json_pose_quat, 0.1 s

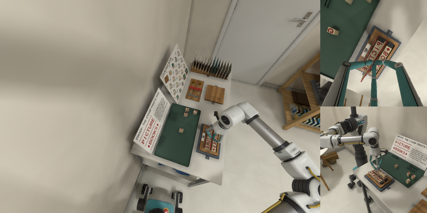R 556 -252 101, 4 -2 -100, -13 -99 2, 2, tips 0 -9 200, 6 5 199, -5 4 199. Camera 188 6 935, 53 11 -84, 20 -98 -1
{"arm": {"position": [0.556, -0.252, 0.101], "rotation": [0.010, 0.998, -0.065, 0.021], "gripper": 0.002, "thumb": [0.000, -0.009, 0.200], "index": [0.006, 0.005, 0.199], "middle": [-0.005, 0.004, 0.199]}}

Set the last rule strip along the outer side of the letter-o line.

{"arm": {"position": [0.565, -0.299, 0.095], "rotation": [0.013, 0.997, -0.065, 0.026], "gripper": 0.000, "thumb": [0.000, -0.004, 0.198], "index": [0.002, 0.002, 0.198], "middle": [-0.002, 0.000, 0.197]}}
